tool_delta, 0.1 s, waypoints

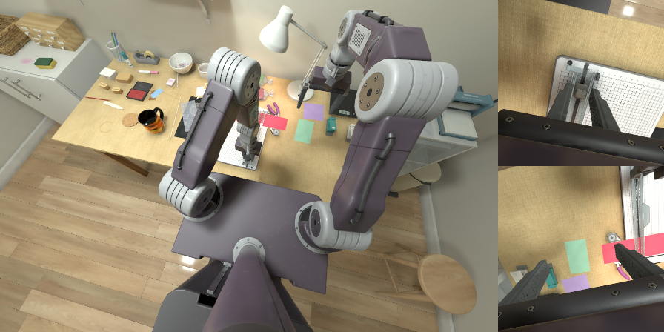R 252 505 442, 0 100 0, -97 0 23, 110. L -2 768 352, 0 100 0, -97 0 26, 30. Camera 1569, 0 93 37, 100 0 0

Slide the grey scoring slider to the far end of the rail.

R500500500500500500500 L501500500500499500500
